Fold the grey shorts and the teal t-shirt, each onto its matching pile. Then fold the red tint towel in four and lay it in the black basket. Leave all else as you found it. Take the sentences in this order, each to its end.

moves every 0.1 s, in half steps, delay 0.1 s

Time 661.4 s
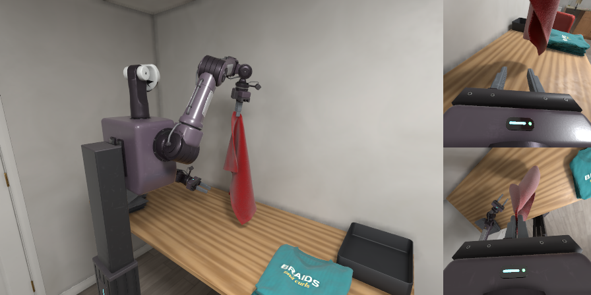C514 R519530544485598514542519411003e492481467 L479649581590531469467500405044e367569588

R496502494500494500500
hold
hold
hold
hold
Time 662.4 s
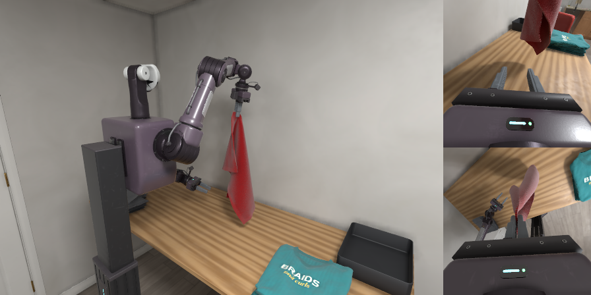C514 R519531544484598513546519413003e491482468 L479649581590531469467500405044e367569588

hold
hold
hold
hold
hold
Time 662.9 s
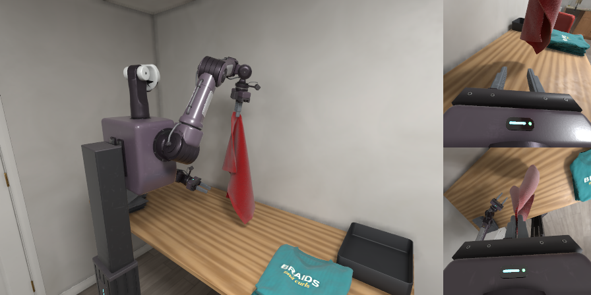C514 R519531544484598514546519413003e491482468 L479649581590531469467500405044e367569588

hold
hold
hold
hold
hold
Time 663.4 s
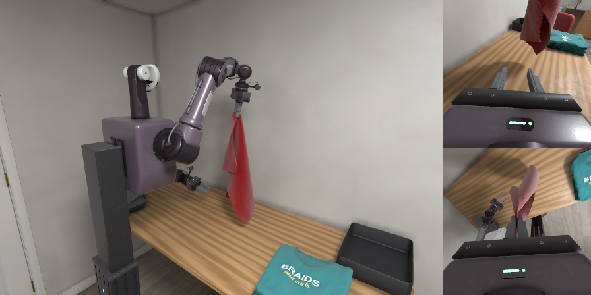C514 R519531544484598514546519413003e491482468 L479649581590531469467500405044e367569588

hold
hold
hold
hold
hold
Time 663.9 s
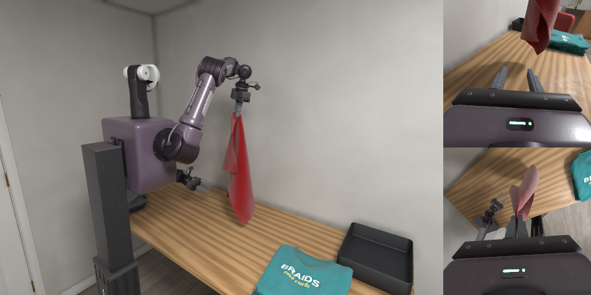C514 R519531544484598514546519413003e491482468 L479649581590531469467500405044e367569588

hold
hold
hold
hold
hold
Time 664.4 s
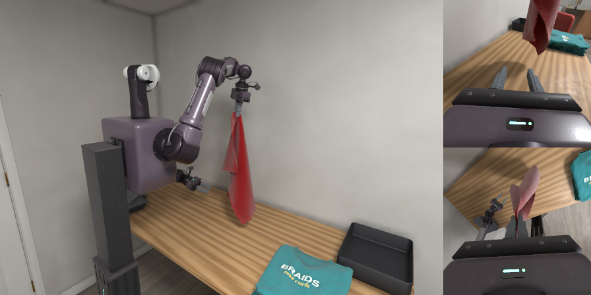C514 R519531544484598514546519413003e491482468 L479649581590531469467500405044e367569588

hold
hold
hold
hold
hold
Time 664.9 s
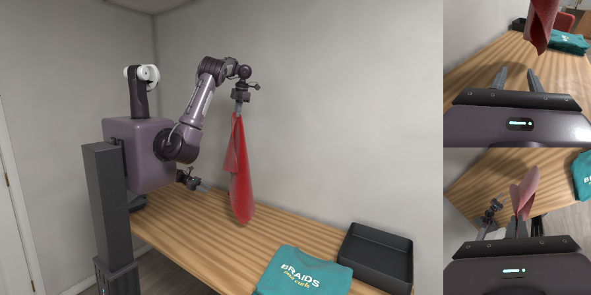C514 R519531544484598514546519413003e491482468 L479649581590531469467500405044e367569588

hold
hold
hold
L506494492
L513490487
L521486479500498500500
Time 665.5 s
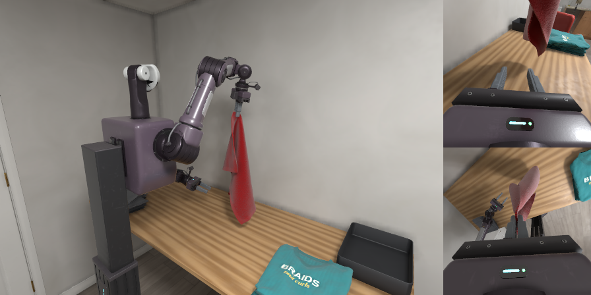C514 R519531544484598514546519413003e491482468 L480649580590531469467500405044e367569588

L528482476
L529480474501498498500
L529480474501498498500
L529480474500498500500
L529480474500496500500
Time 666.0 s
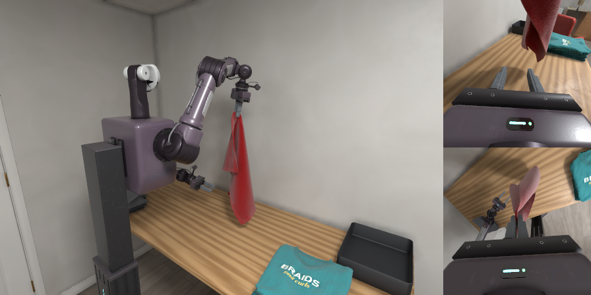C514 R519531544484598514546519413003e491482468 L487645575591530471469500405044e370569588

L529482474
L528482471500498500500e528498503
L529484474501498498500
L528486476501498498500
L528490476500496500500
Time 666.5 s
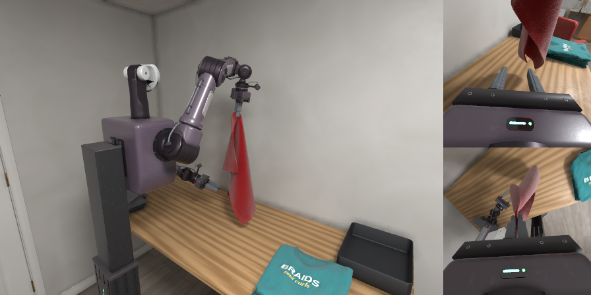C514 R519530544484598514546519413003e492481468 L494641569591530473471500404044e375568589

L528494476
L530498477
L531502482
L534506486
L536510487
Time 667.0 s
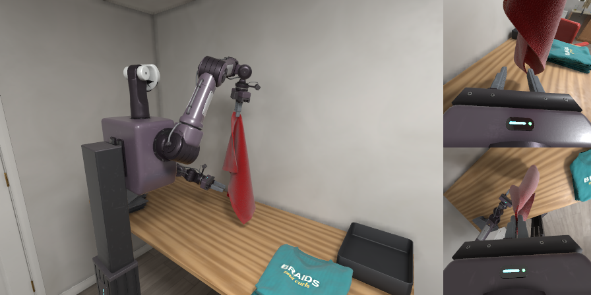C514 R519531544484598514546519413003e492481468 L504639563592530474473500404044e381570588

L535512488
L536512491
L529510492
L520506492
L509502496
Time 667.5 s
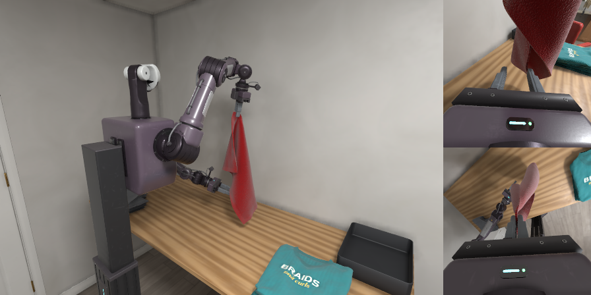C514 R519531544484598514546519413003e491481468 L514643560592530474473500404044e390575586

hold
R497498496
hold
hold
hold
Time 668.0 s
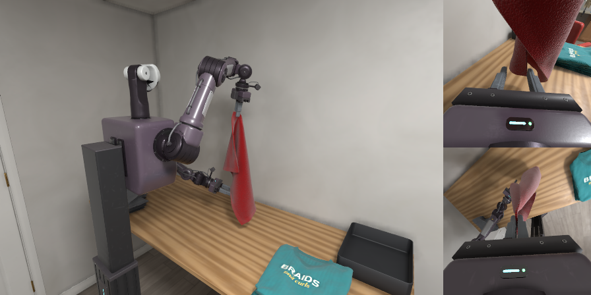C514 R519530544484598514546519413003e491481468 L515643560592530475473500404044e392575586

hold
hold
hold
hold
hold
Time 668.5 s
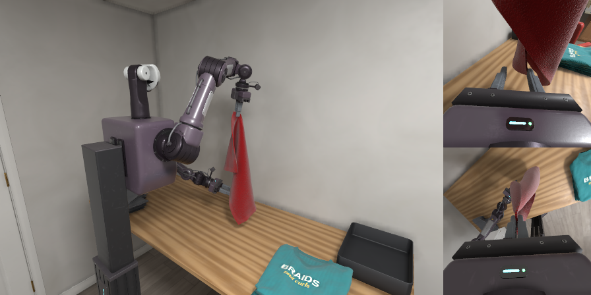C514 R519530544484598514546519413003e491481468 L515643560592530475473500404044e392575586

hold
hold
hold
hold
hold
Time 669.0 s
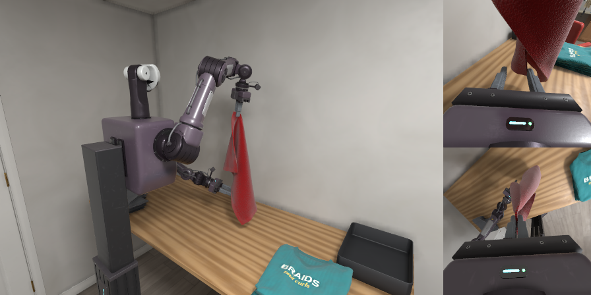C514 R519530544484598514546519413003e491481468 L515643560592530475473500404044e392575586

hold
hold
hold
hold
hold
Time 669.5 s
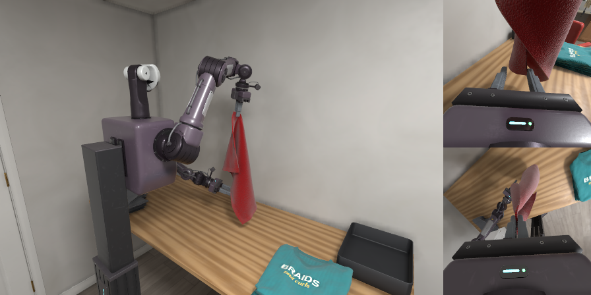C514 R519530544484598514546519413003e491481468 L515643560592530475473500404044e392575586

hold
hold
hold
hold
hold
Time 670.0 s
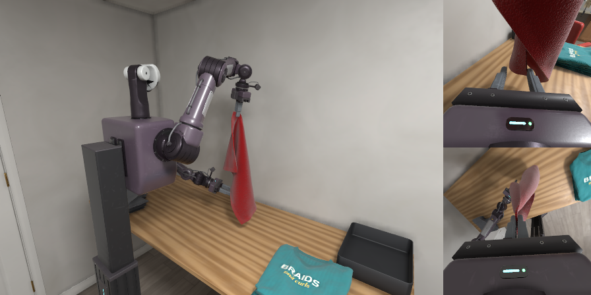C514 R519530544484598514546519413003e491481468 L515643560592530475473500404044e392575586

hold
hold
hold
hold
hold
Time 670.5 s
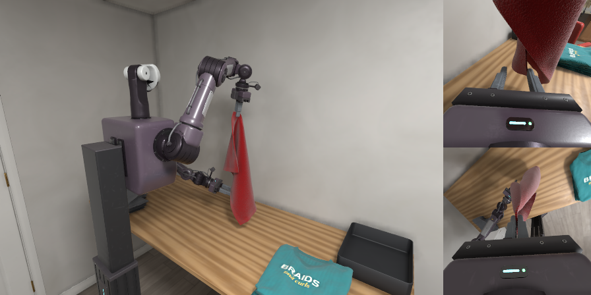C514 R519530544484598514546519413003e491481468 L515643560592530475473500404044e392575586

hold
hold
hold
hold
hold
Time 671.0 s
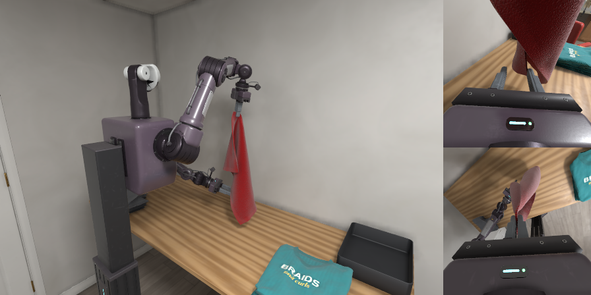C514 R519530544484598514546519413003e491481468 L515643560592530475473500404044e392575586

hold
hold
hold
hold
hold
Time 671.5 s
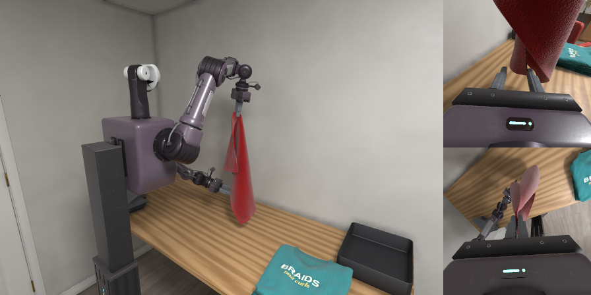C514 R519530544484598514546519413003e491481468 L515643560592530475473500404044e392575586

hold
hold
hold
hold
hold
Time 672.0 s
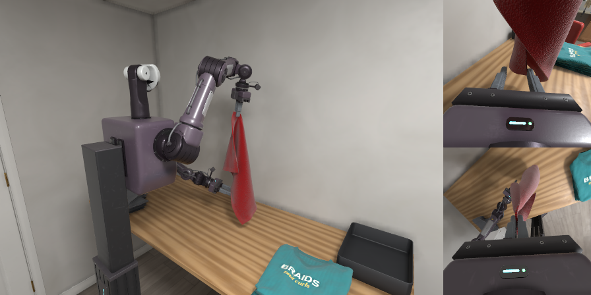C514 R519530544484598514546519413003e491481468 L515643560592530475473500404044e392575586

hold
hold
hold
hold
hold
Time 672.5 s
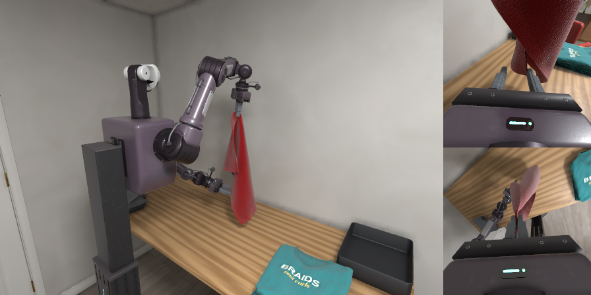C514 R519530544484598514546519413003e491481468 L515643560592530475473500404044e392575586

hold
hold
hold
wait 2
L497498496
L494496499
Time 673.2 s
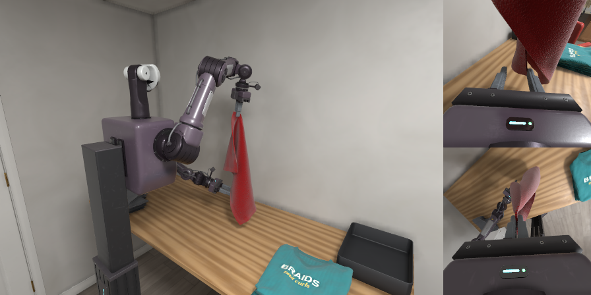C514 R519530544484598514546519413003e491481468 L515643560592530475473500404044e392575586

L488494501
L480492504
L475492505500500500503
L474492503
L473492500500500500506
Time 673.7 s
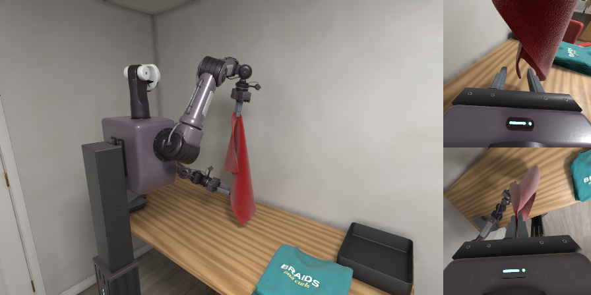C514 R519530544484598514546519413003e491481468 L512642561592530475473500404044e388574587

L473490496
L476492495
L481494493
L486494493
hold
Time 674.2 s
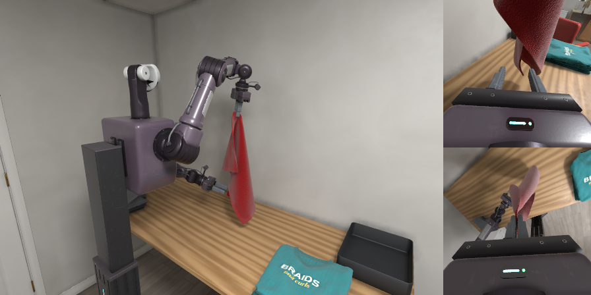C514 R519530544484598514546519413003e491481468 L505640561592530475473500404050e382572588

hold
hold
hold
hold
hold
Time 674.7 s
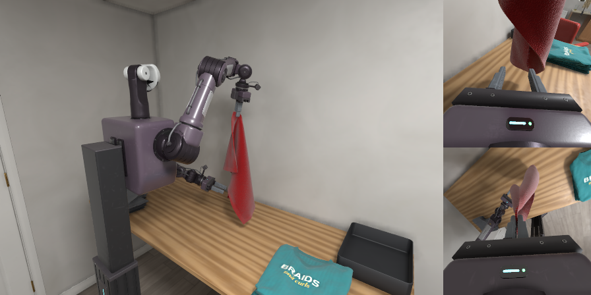C514 R519530544484598514546519413003e491481468 L504640560592530474473500404050e381571588

hold
hold
hold
hold
hold
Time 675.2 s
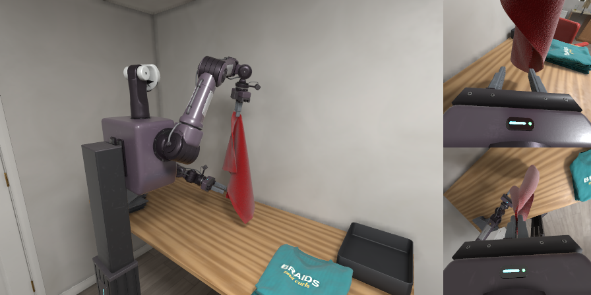C514 R519530544484598514546519413003e491481468 L504640560592530474473500404050e381571588

hold
hold
hold
hold
hold
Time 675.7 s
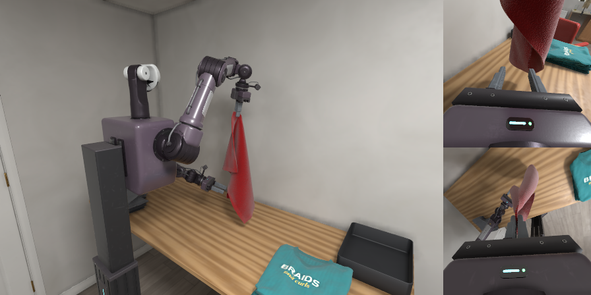C514 R519530544484598514546519413003e491481468 L504640560592530474473500404050e381571588

hold
hold
hold
hold
hold
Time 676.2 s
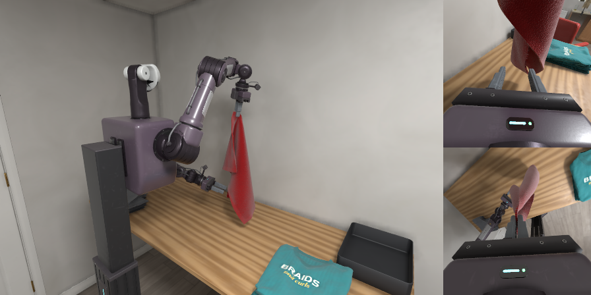C514 R519530544484598514546519413003e491481468 L504640560592530474473500404050e381571588

hold
hold
hold
hold
hold
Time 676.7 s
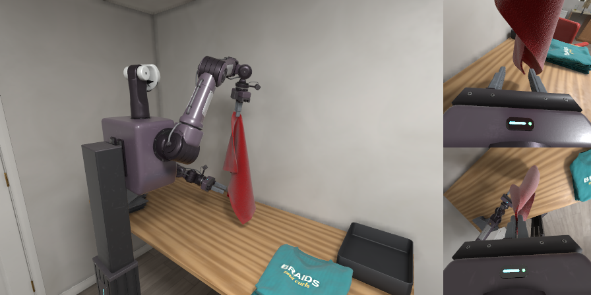C514 R519530544484598514546519413003e491481468 L504640560592530474473500404050e381571588

hold
hold
hold
hold
hold
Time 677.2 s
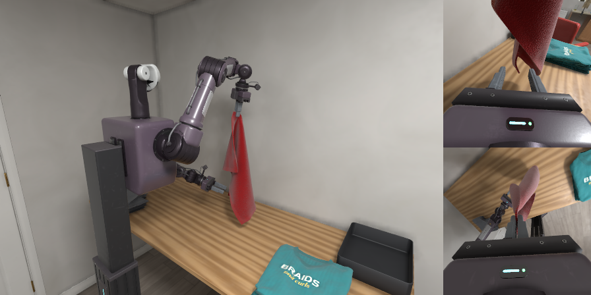C514 R519530544484598514546519413003e491481468 L504640560592530474473500404050e381571588

hold
hold
hold
hold
hold
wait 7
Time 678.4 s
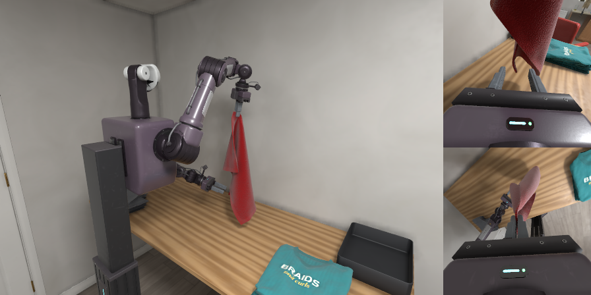C514 R519530544484598514546519413003e491481468 L504640560592530474473500404050e381571588

hold
hold
hold
hold
hold
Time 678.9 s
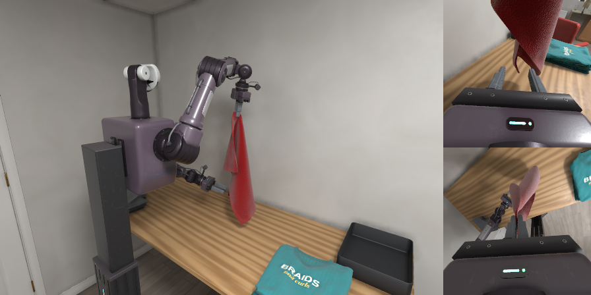C514 R519530544484598514546519413003e491481468 L504640560592530474473500404050e381571588

hold
hold
hold
hold
hold
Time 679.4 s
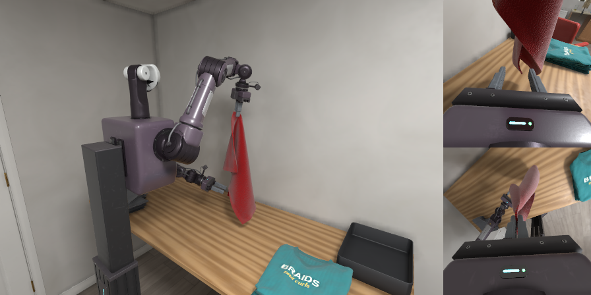C514 R519530544484598514546519413003e491481468 L504640560592530474473500404050e381571588

hold
hold
hold
hold
hold
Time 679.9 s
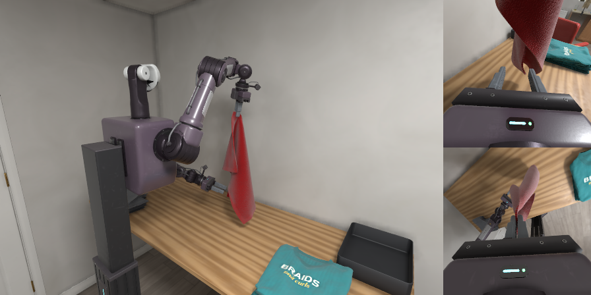C514 R519530544484598514546519413003e491481468 L504640560592530474473500404050e381571588

hold
hold
hold
hold
hold
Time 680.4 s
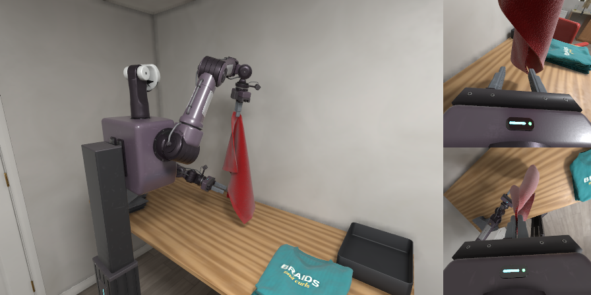C514 R519530544484598514546519413003e491481468 L504640560592530474473500404050e381571588

hold
hold
hold
hold
hold
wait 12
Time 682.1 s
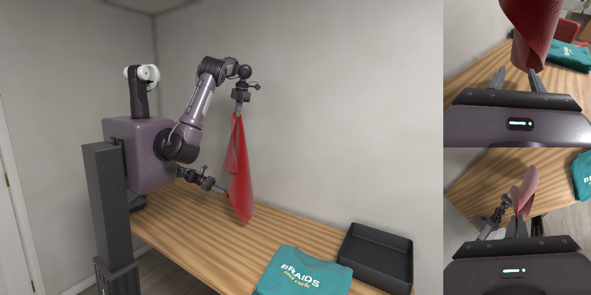C514 R519530544484598514546519413003e491481468 L504640560592530474473500404050e381571588

hold
hold
hold
hold
hold
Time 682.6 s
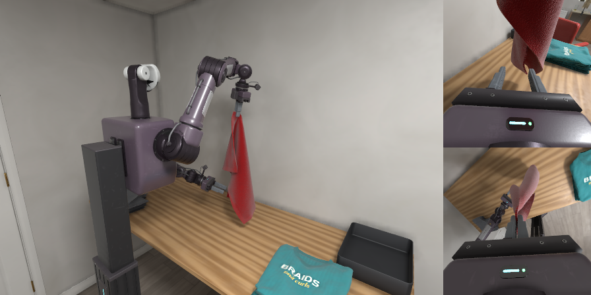C514 R519530544484598514546519413003e491481468 L504640560592530474473500404050e381571588

hold
hold
hold
hold
hold
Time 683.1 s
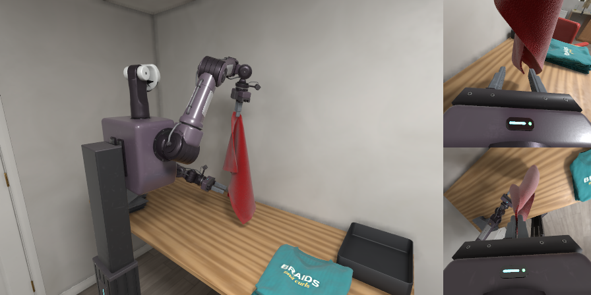C514 R519530544484598514546519413003e491481468 L504640560592530474473500404050e381571588

hold
hold
hold
hold
hold
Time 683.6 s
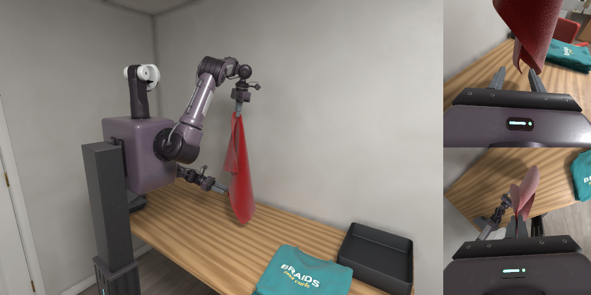C514 R519530544484598514546519413003e491481468 L504640560592530474473500404050e381571588

hold
hold
hold
hold
hold
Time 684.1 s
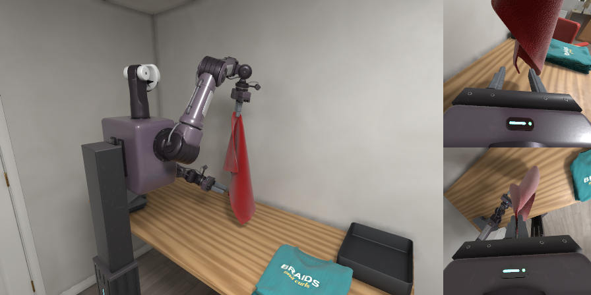C514 R519530544484598514546519413003e491481468 L504640560592530474473500404050e381571588

hold
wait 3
L500496491501500498509
L502494483501500498518
L507496477
L513498478
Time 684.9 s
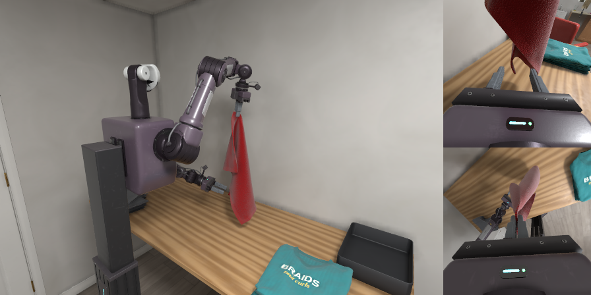C514 R519530544484598514546519413003e491481468 L505639558592529475473501404063e382572588

L521500481e529504496
L527504487
L531508491
L530510493
L524506492
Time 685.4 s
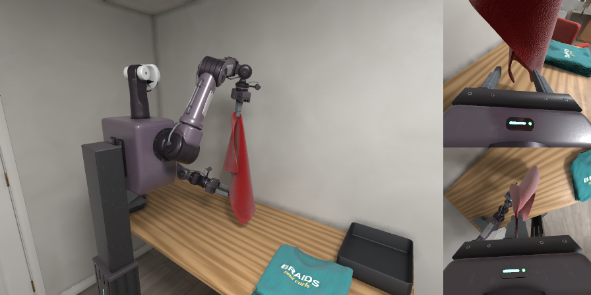C514 R519530544484598514546519413003e491481468 L511641555592529475473501404068e388574587

L516504495
L506502496
L500498496
hold
R497500496
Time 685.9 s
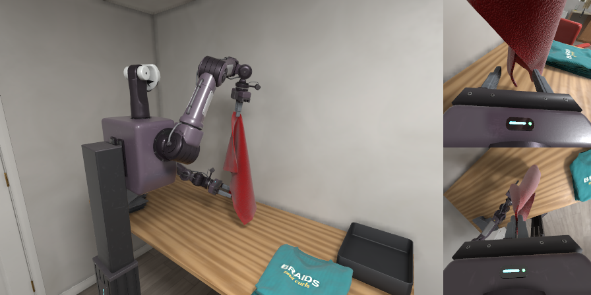C514 R519530544484598514546519413003e491481468 L515642554592529475473500404068e392575585

hold
hold
L498498499
hold
L498500499
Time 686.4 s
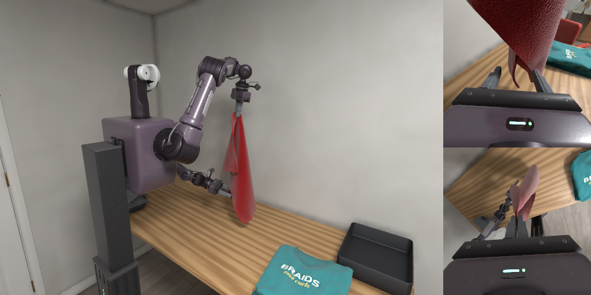C514 R519530544484598514546519413003e491481468 L515642554592529475473501404068e392575586

hold
hold
hold
hold
hold
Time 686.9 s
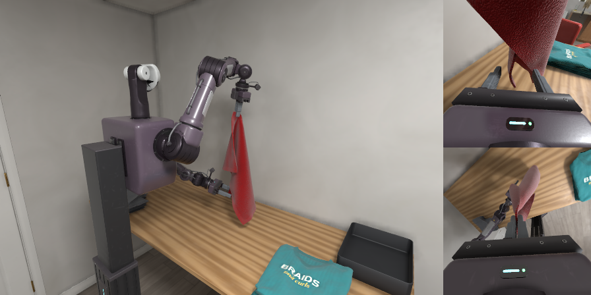C514 R519530544484598514546519413003e491481468 L515642554592529475473501404068e392575586

hold
hold
hold
hold
hold
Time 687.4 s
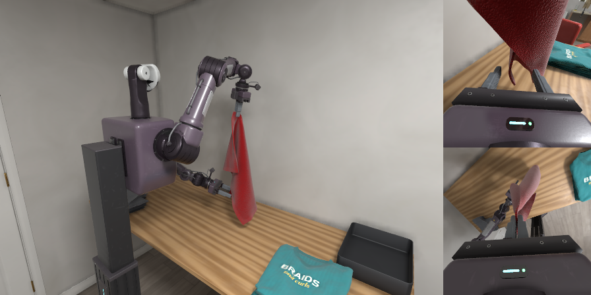C514 R519530544484598514546519413003e491481468 L515642554592529475473501404068e392575585

hold
hold
hold
hold
hold
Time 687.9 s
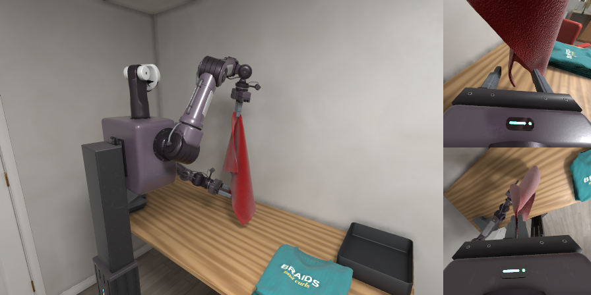C514 R519530544484598514546519413003e491481468 L515642554592529475473501404068e392575585

hold
hold
hold
hold
hold
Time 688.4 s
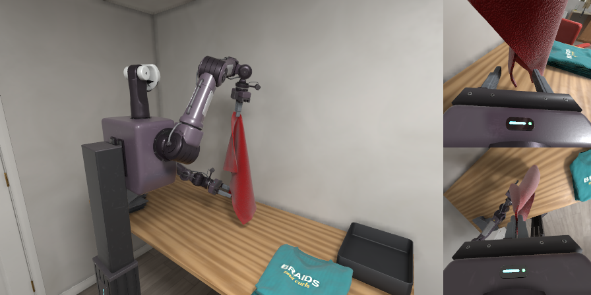C514 R519530544484598514546519413003e491481468 L515642554592529475473501404068e392575585

hold
hold
hold
hold
hold
